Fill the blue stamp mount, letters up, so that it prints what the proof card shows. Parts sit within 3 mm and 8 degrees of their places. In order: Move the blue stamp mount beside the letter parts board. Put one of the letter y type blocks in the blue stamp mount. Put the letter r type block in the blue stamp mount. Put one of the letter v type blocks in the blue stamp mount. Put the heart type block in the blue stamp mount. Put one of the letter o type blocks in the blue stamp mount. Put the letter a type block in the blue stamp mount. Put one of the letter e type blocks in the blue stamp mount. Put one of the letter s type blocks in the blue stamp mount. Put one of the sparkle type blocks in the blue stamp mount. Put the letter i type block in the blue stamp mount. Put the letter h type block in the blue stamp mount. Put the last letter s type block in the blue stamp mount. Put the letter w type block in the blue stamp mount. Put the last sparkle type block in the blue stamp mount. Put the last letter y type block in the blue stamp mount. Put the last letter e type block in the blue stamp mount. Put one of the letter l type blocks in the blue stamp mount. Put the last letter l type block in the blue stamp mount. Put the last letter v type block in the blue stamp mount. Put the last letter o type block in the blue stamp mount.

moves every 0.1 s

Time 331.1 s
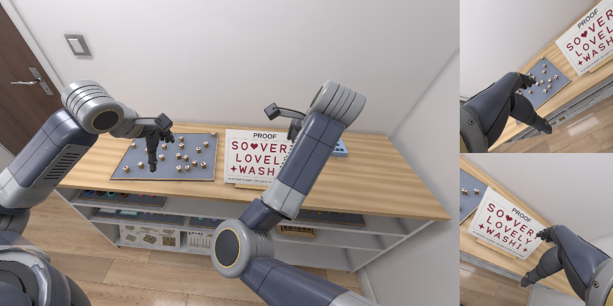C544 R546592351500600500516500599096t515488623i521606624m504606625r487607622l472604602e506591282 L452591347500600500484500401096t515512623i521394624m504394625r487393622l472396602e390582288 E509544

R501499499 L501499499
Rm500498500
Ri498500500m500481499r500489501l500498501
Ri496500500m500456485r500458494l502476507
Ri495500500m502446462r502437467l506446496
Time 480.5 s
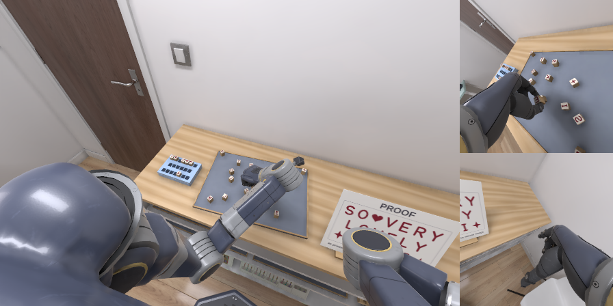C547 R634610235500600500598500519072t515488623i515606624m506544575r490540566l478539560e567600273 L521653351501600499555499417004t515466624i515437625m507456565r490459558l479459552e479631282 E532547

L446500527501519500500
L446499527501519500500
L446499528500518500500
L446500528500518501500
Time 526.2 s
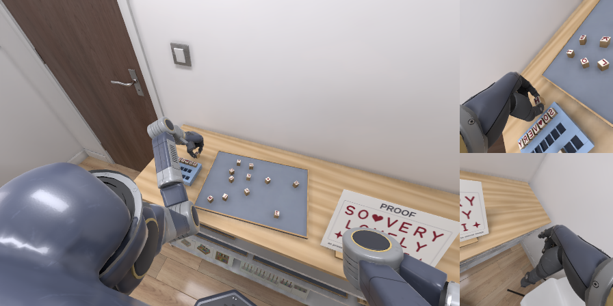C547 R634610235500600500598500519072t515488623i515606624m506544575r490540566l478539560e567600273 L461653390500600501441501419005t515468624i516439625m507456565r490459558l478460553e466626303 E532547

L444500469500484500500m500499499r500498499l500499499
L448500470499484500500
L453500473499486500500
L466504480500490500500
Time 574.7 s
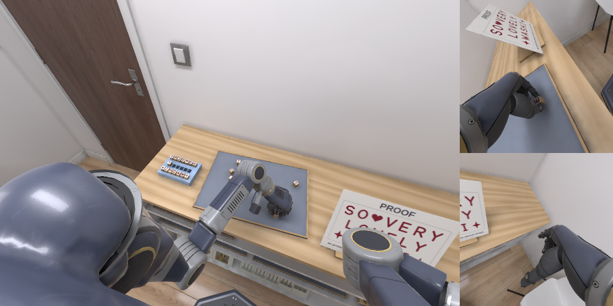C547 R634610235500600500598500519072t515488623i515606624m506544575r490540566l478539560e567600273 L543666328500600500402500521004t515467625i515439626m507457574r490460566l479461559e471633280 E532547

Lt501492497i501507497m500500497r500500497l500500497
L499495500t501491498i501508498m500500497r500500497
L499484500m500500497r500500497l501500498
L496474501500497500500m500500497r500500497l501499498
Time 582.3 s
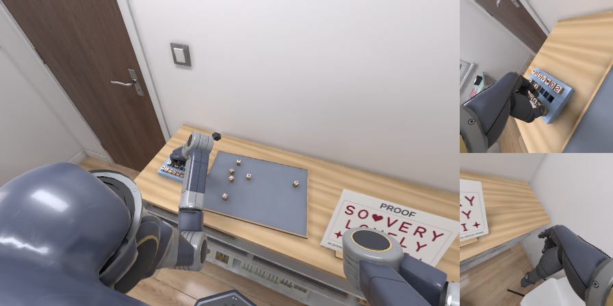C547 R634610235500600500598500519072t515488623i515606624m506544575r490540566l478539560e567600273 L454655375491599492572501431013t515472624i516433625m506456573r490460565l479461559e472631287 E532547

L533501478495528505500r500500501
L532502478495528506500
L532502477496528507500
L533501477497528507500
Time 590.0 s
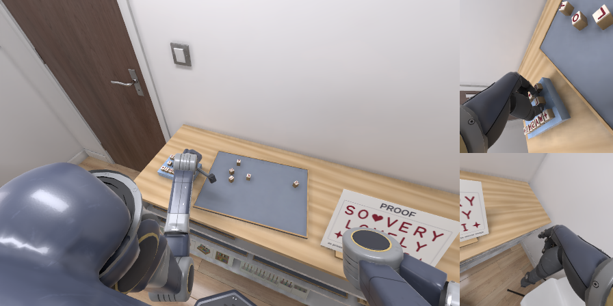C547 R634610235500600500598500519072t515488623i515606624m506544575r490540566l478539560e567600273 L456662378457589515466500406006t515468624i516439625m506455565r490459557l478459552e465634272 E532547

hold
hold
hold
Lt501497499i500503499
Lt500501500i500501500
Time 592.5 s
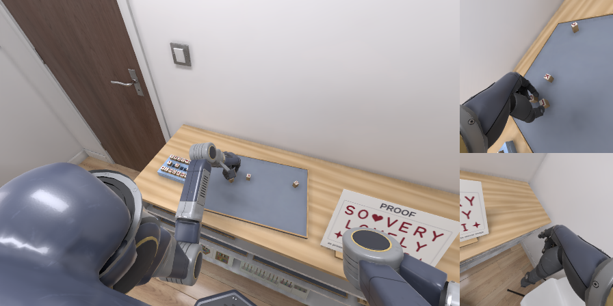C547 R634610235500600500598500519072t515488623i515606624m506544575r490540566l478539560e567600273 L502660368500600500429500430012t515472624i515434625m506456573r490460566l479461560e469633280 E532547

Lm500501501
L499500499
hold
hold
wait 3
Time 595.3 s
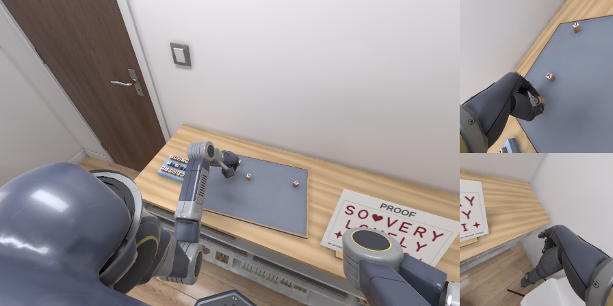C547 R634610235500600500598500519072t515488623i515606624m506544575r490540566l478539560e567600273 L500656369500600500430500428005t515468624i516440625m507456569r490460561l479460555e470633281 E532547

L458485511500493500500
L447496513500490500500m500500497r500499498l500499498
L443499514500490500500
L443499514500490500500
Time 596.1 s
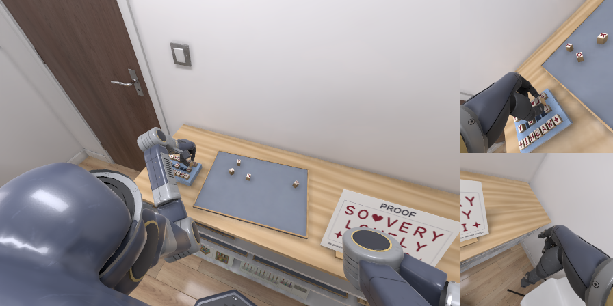C547 R634610235500600500598500519072t515488623i515606624m506544575r490540566l478539560e567600273 L454652381500600500453500412006t515468624i516440625m507455565r490459558l478459552e467630294 E532547

L451499512500491500500
L462501509500493500500
L476506505500495501500
L488507502e501498504
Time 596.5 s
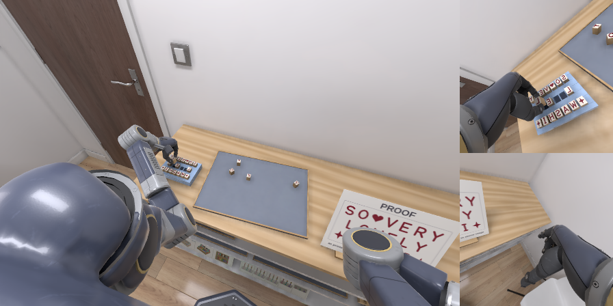C547 R634610235500600500598500519072t515488623i515606624m506544575r490540566l478539560e567600273 L438654385500600499463500407006t515468624i516440625m507455565r490459558l478459552e463627301 E532547

L496503500
L500499500501500500500
L500499499
hold
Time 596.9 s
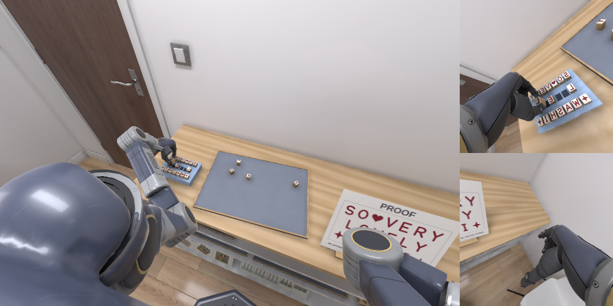C547 R634610235500600500598500519072t515488623i515606624m506544575r490540566l478539560e567600273 L436655385500600500464500407006t515468624i516440625m507455565r490459558l478459552e463627301 E532547

hold
hold
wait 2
L501503499500499500500
L501506500
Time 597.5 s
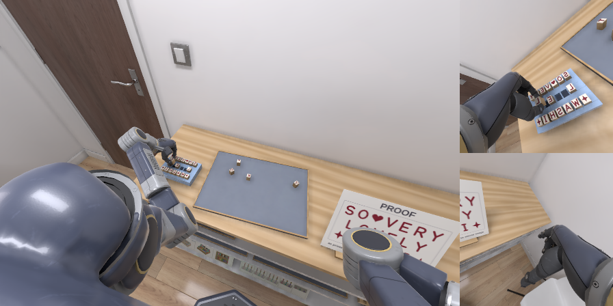C547 R634610235500600500598500519072t515488623i515606624m506544575r490540566l478539560e567600273 L437655385500600500464500407006t515468624i516440625m507455565r490459558l478459552e464627301 E532547

L500508500500499500500
L500509499500499500500
L500508499
L500507499
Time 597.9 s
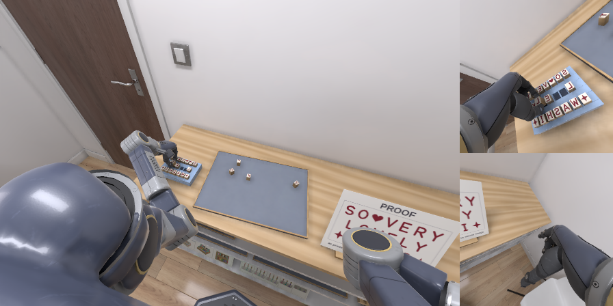C547 R634610235500600500598500519072t515488623i515606624m506544575r490540566l478539560e567600273 L437659386500600500465500406006t515468624i516440625m507455565r490459558l478459552e464627300 E532547

L500506499
L500505499
L500503499
L500502499
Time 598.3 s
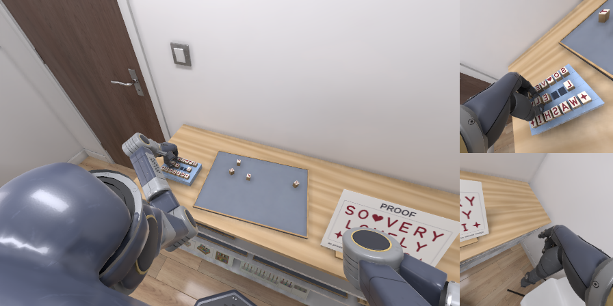C547 R634610235500600500598500519072t515488623i515606624m506544575r490540566l478539560e567600273 L437662386500600500465500406006t515468624i516440625m507455565r490459558l478459552e464628299 E532547

hold
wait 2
Lt501497499i501503499
Lt500501500i500501500
Lt500502500i500499500
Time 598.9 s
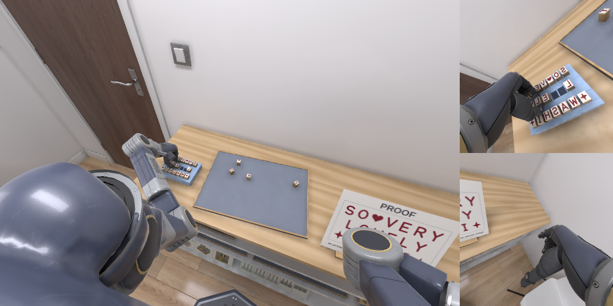C547 R634610235500600500598500519072t515488623i515606624m506544575r490540566l478539560e567600273 L437662386500600500465500406007t515469624i516439625m507455565r490459558l478459552e464628299 E532547

Lt500502500i500497500
Lt500503500i499496500
hold
Lt500501500i499497500m500500502r500500503l500500502
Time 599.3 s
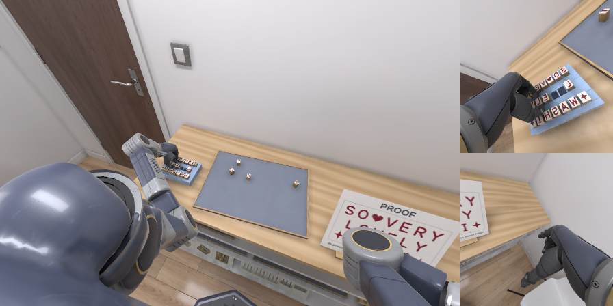C547 R634610235500600500598500519072t515488623i515606624m506544575r490540566l478539560e567600273 L437662386500600500465500406012t515473624i515435626m507455565r490459558l478459552e464628299 E532547

Lr500500504l500500503
L501493499i500499500m500503504
L501484499m500502504r500500502
L513480497500502500500m499500505r500500502l500500502
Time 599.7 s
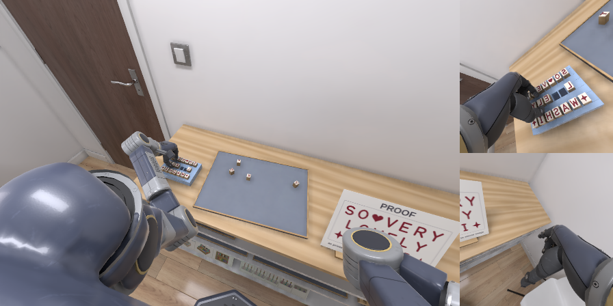C547 R634610235500600500598500519072t515488623i515606624m506544575r490540566l478539560e567600273 L437659386500600500465500406012t515473624i515434626m507457569r490459562l478459555e464627300 E532547

L533485493500505500500l501502504
L550492489500507500500m500500502r500500502
L558497488500508500500m500500502r500500502
L561500488500509500500m500500502l500500501
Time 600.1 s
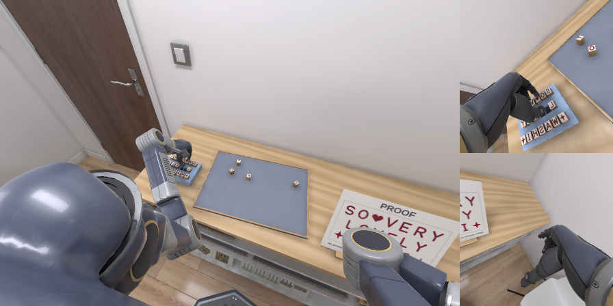C547 R634610235500600500598500519072t515488623i515606624m506544575r490540566l478539560e567600273 L453655383500600500458500409012t515473624i515434626m506457572r490459564l479461558e468630293 E532547

L561501488500510500500r500501501l500500501
L561500488500510499500m500500501r500501501
L561500488500509499500
L561501488500509500500r500500501
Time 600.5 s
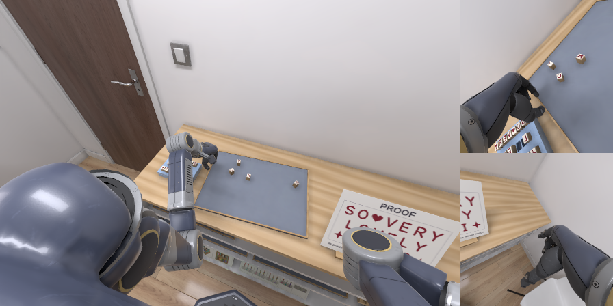C547 R634610235500600500598500519072t515488623i515606624m506544575r490540566l478539560e567600273 L480655378500600500445500416012t515473624i515434626m506457574r490460565l479461559e470632286 E532547

L561501489500509500500
L561501488500509499500
L561500488500509499500
L561500488500509500500
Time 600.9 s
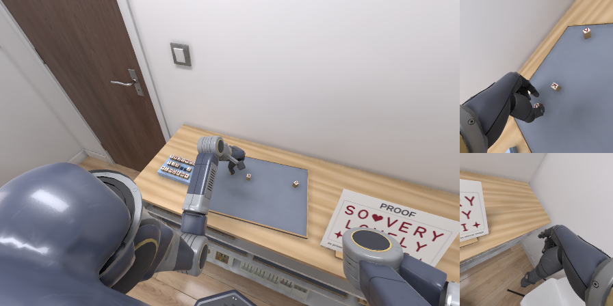C547 R634610235500600500598500519072t515488623i515606624m506544575r490540566l478539560e567600273 L510656372500600500433500426012t515473624i515434626m506457574r490460566l479461560e473632285 E532547

L561500489500509500500
L560500488500510499500
L560500488501510499500
L560500488500509500500
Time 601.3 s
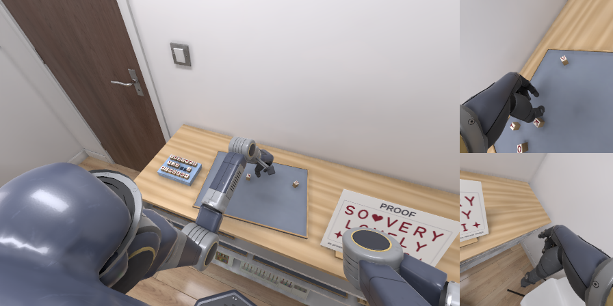C547 R634610235500600500598500519072t515488623i515606624m506544575r490540566l478539560e567600273 L537656368500600500423500436012t515473624i515434626m506457574r490460566l479461560e479629289 E532547

L561500489500509500500
L559500489500509499500e527486511
L554501489501508499500
L542504491501506499500
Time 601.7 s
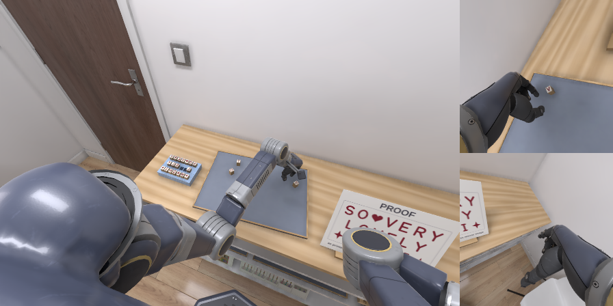C547 R634610235500600500598500519072t515488623i515606624m506544575r490540566l478539560e567600273 L563657363499600500415499447012t515473624i515434626m506457574r490460566l479461560e490624294 E532547

L525509494500504499500
L511510497
L503505499
hold
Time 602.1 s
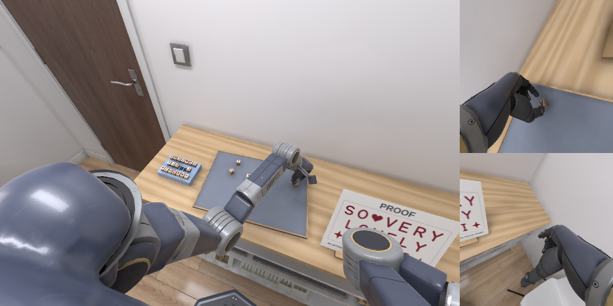C547 R634610234500600500598500519072t515488623i515606624m506544575r490540566l478539560e567600273 L570660361500600500413500450012t515473624i515434626m506457574r490460566l479461560e493622295 E532547

hold
hold
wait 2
L498499501
hold
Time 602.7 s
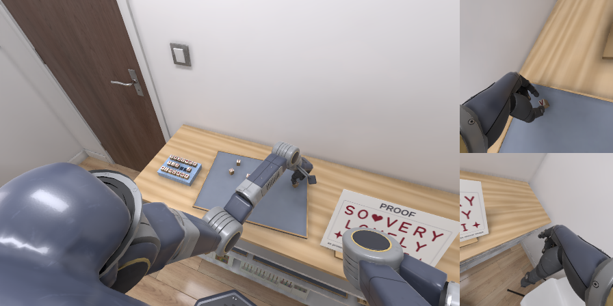C547 R634610235500600500598500519072t515488623i515606624m506544575r490540566l478539560e567600273 L570660362500600500414500450012t515473624i515434626m506457574r490460566l479461560e493622295 E532547

hold
hold
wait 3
L499505498t500501500i500499500
L498511498
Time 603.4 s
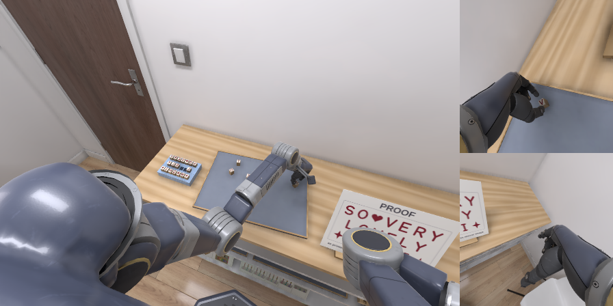C547 R634610235500600500598500519072t515488623i515606624m506544575r490540566l478539560e567600273 L570662362500600500414500450013t515473624i515433626m506457574r490460566l479461560e493622295 E532547

L498513498
L499511500
L499507500
hold
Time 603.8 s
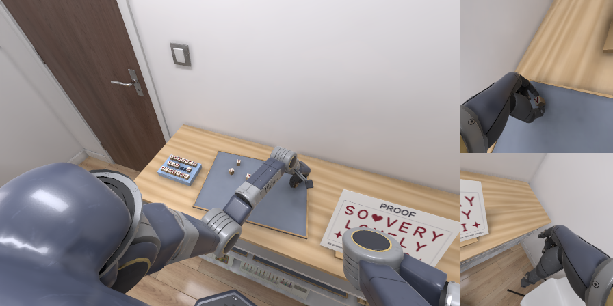C547 R634610235500600500598500519072t515488623i515606624m506544575r490540566l478539560e567600273 L570666362500600500414500450014t515473624i515433626m506457574r490460566l479461560e492622295 E532547

hold
L499499499
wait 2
Lt500495500i500506500
hold
Li500506500
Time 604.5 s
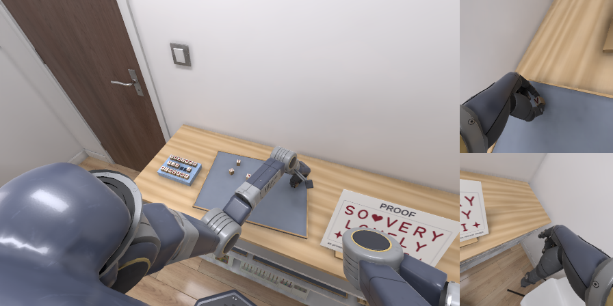C547 R634610235500600500598500519072t515488623i515606624m506544575r490540566l478539560e567600273 L570666361500600500414500450007t515470624i515438626m506457574r490460566l479461560e492622295 E532547

Lt500496500i501506500
Lt501500500i500503499
Lt501496499i501506498m500500499r500500499l500500499
Lt501493498i501507497m500500497r500500497l500500497
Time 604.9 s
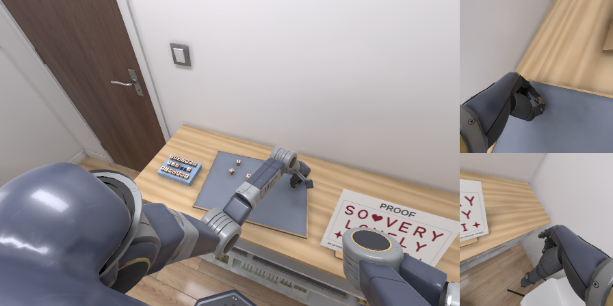C547 R634610235500600500598500519072t515488623i515606624m506544575r490540566l478539560e567600273 L570666362500600500414500450006t515470624i516440625m506457573r490460565l479461559e492622295 E532547

Lt500491498i501507498l501500497
L499494499m500500497r500500497
L499484499m500500497r500500497l501499498
L495474500501499500500t501493498m500500497l500500498
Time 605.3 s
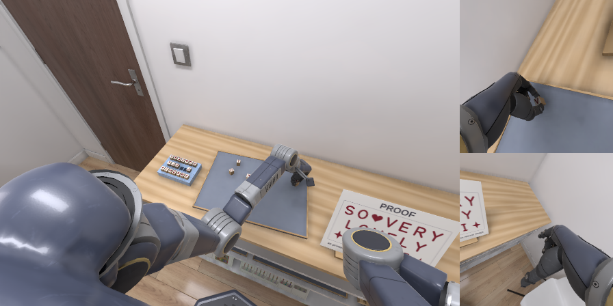C547 R634610235500600500598500519072t515488623i515606624m506544575r490540566l478539560e567600273 L569662361500600500414500450005t515468624i515440626m507456569r491460561l479460556e493622295 E532547

L486466502500498500500i501508498m500500497r499500497l500500498
L470471504500496500500m500500497l500500498
L453485507500493500500
L441497509499491500500m500499498r500499498l500499498
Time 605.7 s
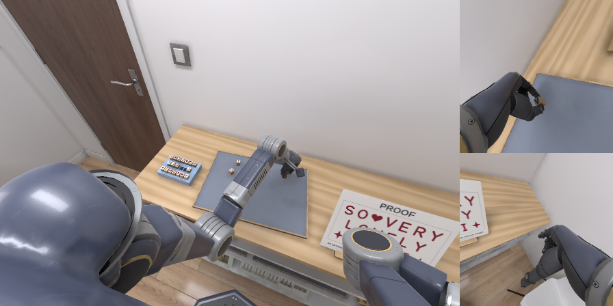C547 R634610235500600500598500519072t515488623i515606624m506544575r490540566l478539560e567600273 L554652364500600501418501443005t515469624i516440626m507456566r490460559l479460553e488625293 E532547

L438500510499491500500
L439500509500491501500
L440500509500491501500i501507498m500500499r500498499
L440499509500490500500
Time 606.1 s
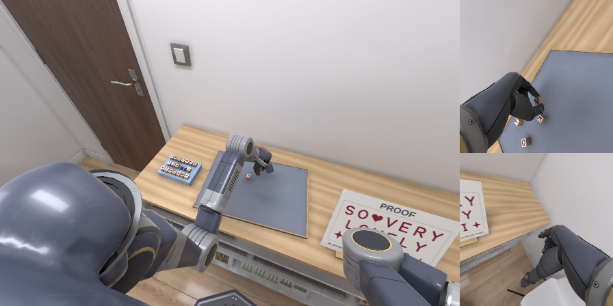C547 R634610235500600500598500519072t515488623i515606624m506544575r490540566l478539560e567600273 L531652368500600500426500433006t515469624i516440626m507455565r490458557l478459552e478630288 E532547

L440499509500490500500
L439499509500491501500
L439499510500491501500
L440500509499491500500
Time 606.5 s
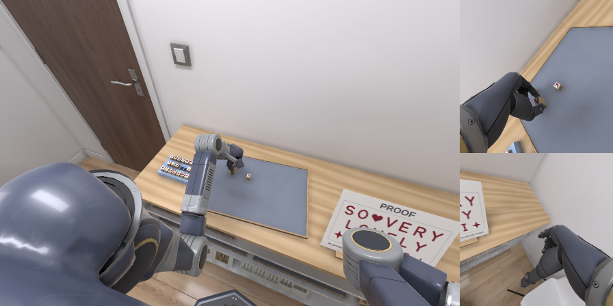C547 R634610235500600500598500519072t515488623i515606624m506544575r490540566l478539560e567600273 L502652373500600501437500422006t515469624i516440626m507455565r490457557l478459552e472632285 E532547

L440500509500491500500
L440499509500491500500
L440499509500491501500
L440499509500491501500
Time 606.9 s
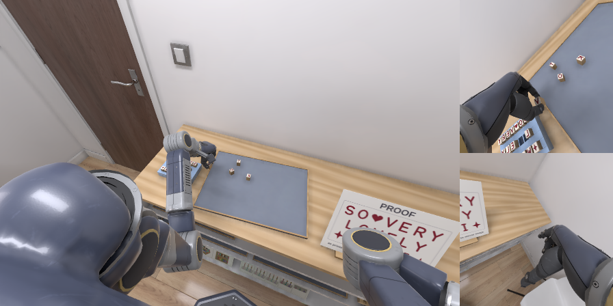C547 R634610235500600500598500519072t515488623i515606624m506544575r490540566l478539560e567600273 L475652377500600500449500414006t515469624i516440626m507455565r490457557l478459552e470632286 E532547

L440499509500490500500
L443499509500491500500
L447499508500492501500
L457501506500493501500
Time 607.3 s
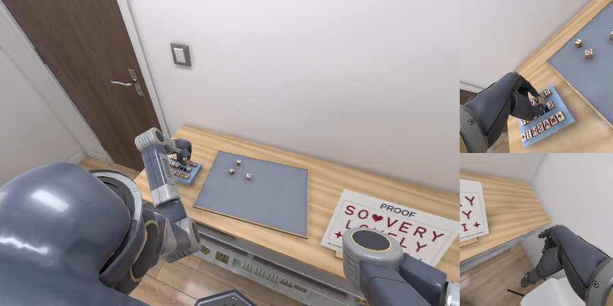C547 R634610235500600500598500519072t515488623i515606624m506544575r490540566l478539560e567600273 L451652381500600500461500408006t515469624i516440626m507455565r490457557l478459552e467630293 E532547

L472506503500495500500
L486507501
L495503500
hold
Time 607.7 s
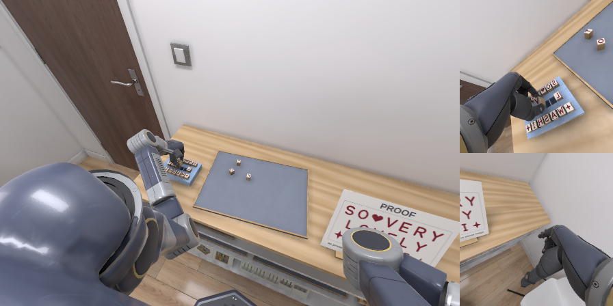C547 R634610235500600500598500519072t515488623i515606624m506544575r490540566l478539560e567600273 L446654382500600500463500407006t515469624i516440626m507455565r490457557l478459552e466629295 E532547

hold
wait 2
L501499499
L502499498
hold
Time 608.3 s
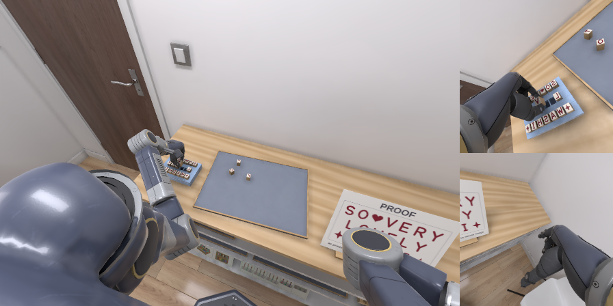C547 R634610235500600500598500519072t515488623i515606624m506544575r490540566l478539560e567600273 L446654382500600500463500407006t515469624i516440626m507455565r490457557l478459552e466630295 E532547

hold
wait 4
L499503500500499500500
L499507500
L499510500500499500500
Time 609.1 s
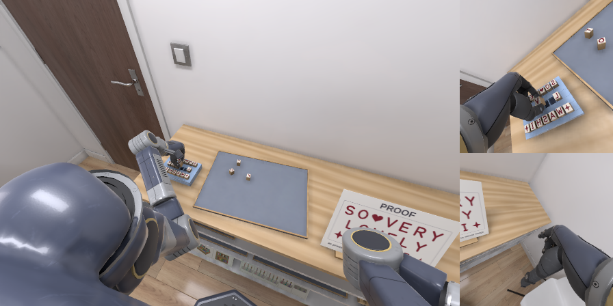C547 R634610235500600500598500519072t515488623i515606624m506544575r490540566l478539560e567600273 L446656382500600500464500407006t515469624i516440626m507455565r490457557l478459552e466630294 E532547

L499509500
L500508499
L500507499
L500506499
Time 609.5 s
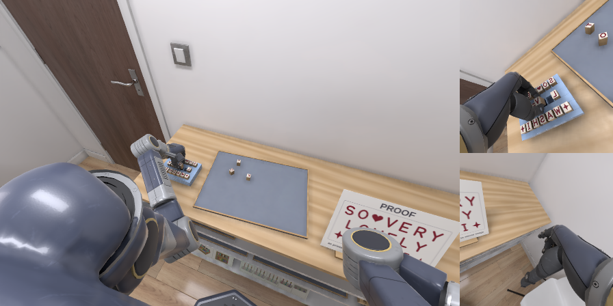C547 R634610235500600500598500519072t515488623i515606624m506544575r490540566l478539560e567600273 L446660382500600500465500406006t515469624i516440626m507455565r490457557l478459552e466630293 E532547

L500505499
L500504499
L500502499
hold
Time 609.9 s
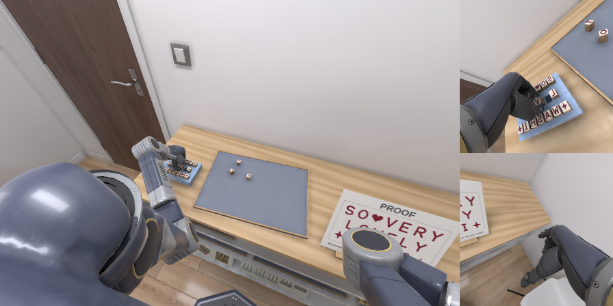C547 R634610235500600500598500519072t515488623i515606624m506544575r490540566l478539560e567600273 L446662382500600500465500406006t515469624i516440626m507455565r490457557l478459552e466630292 E532547

L500500499
hold
hold
Lt501494499i501505499
Lt500498500i500502500
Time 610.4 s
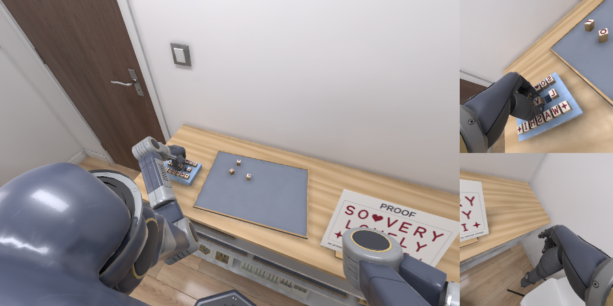C547 R634610235500600500598500519072t515488623i515606624m506544575r490540566l478539560e567600273 L446662382500600500465500406006t515469624i516440626m507455565r490457557l478459552e466630292 E532547

Lt500501500i500499500
Lt500502500i500498500
Lt500503499i500497499
Lt500504500i499496500
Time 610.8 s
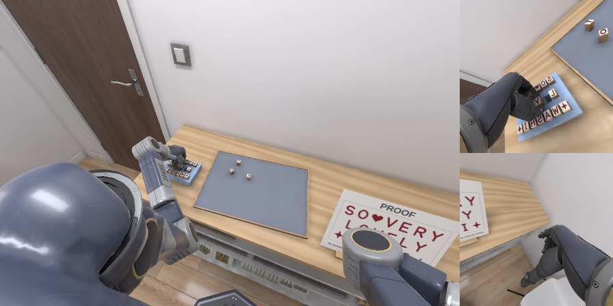C547 R634610235500600500598500519072t515488623i515606624m506544575r490540566l478539560e567600273 L446662382500600500465500406009t515471624i516438626m507455565r490457557l478459552e466630292 E532547

Lt500502500i499495500m500500502r500500502l500500502
Lm500499503r500502503
L500498499r500502503
L500491499m500500502r500500502l500500502
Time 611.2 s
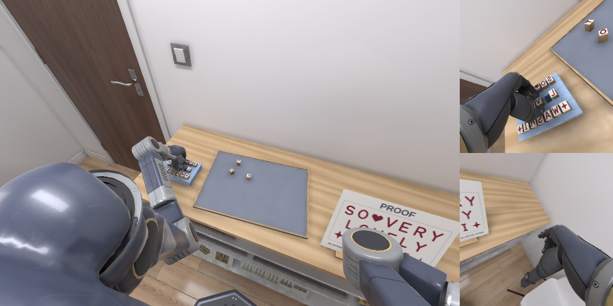C547 R634610235500600500598500519072t515488623i515606624m506544575r490540566l478539560e567600273 L446662382500600500465500406013t515473624i515434626m507455567r490459560l478459554e466630292 E532547

L503483499r500500502
L516482498500505500500m500500502r500500502e506498504
L532487497500510500500i500501499r500500502l500500502
L545493496500514500500m499500502r500500502
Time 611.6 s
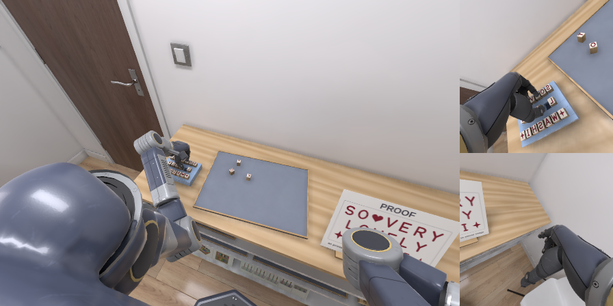C547 R634610235500600500598500519072t515488623i515606624m506544575r490540566l478539560e567600273 L451656382500600500460500408014t515473624i515432626m507455569r490459562l478459556e468630293 E532547

L553499496500516500500i500501500m499500502r500500502
L555501496500517500500m500500502r500500502l500500501
L555502496500517500500m500500502
L555502496500517500500m500500502r500501501
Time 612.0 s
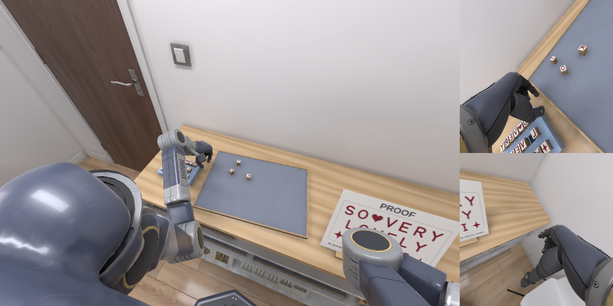C547 R634610235500600500598500519072t515488623i515606624m506544575r490540566l478539560e567600273 L477656380499600500437499423014t515473624i515433626m506455571r490459565l478459558e470630291 E532547

L554502496500517499500r500501501l501501501
L550502496500515499500m500500502r500501501l501502502
L542503496500513500500l501501501
L528507498501509500500m500501501l500501501
